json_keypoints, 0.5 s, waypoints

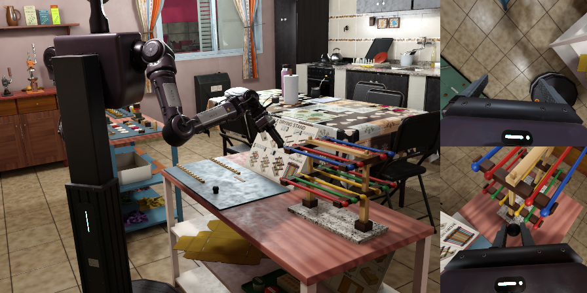R 260 -632 277, -4 -60 -80, -99 -7 10, 27. L 386 462 180, 13 9 -99, 0 -100 -9, 110. Base. Camera -1305 -993 725, 89 35 -27, 35 -93 -5
{"right": {"points": [263.8, -559.6, 372.6, 283.1, -630.2, 274.6, 236.0, -633.4, 279.2]}, "left": {"points": [371.2, 451.8, 299.1, 386.5, 397.4, 174.9, 385.9, 526.9, 186.0]}, "base": [0.0, 0.0, 0.000]}

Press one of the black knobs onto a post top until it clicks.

{"right": {"points": [225.7, -728.2, 444.2, 224.6, -798.1, 346.1, 204.6, -797.8, 348.2]}, "left": {"points": [371.1, 451.3, 299.3, 386.5, 396.8, 175.2, 385.8, 526.3, 186.3]}}
